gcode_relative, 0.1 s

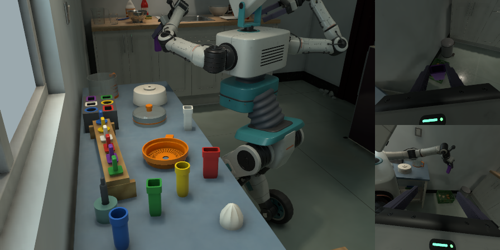R 217 -307 338, 64 64 -42, 74 -67 11, 128. L 709 20 216, 75 7 -66, 8 -100 0, 49. Base. Camera -832 1203 546, 67 -61 -43, -68 -73 0

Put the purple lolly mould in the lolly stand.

T1 G91 G1 X0.5 Y0.3 Z0.0
T2 G91 G1 X0.2 Y0.7 Z-0.2 A0.0 B0.0 C0.0 S39.3
M100 (base) 0.2 0.0 2.7
